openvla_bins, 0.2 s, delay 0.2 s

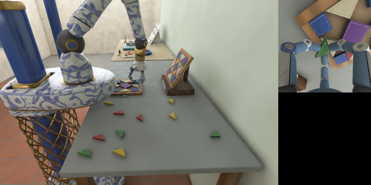R -7 -64 984, -7 88 46, -52 -43 74, 21, tips 0 -19 132, 16 9 132, -16 9 133. Base. Camera 470, -1 -87 -49

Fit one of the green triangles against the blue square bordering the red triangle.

122 126 140 127 112 121 10 128 128 128 128 128 128 128 128 128 128 128 128
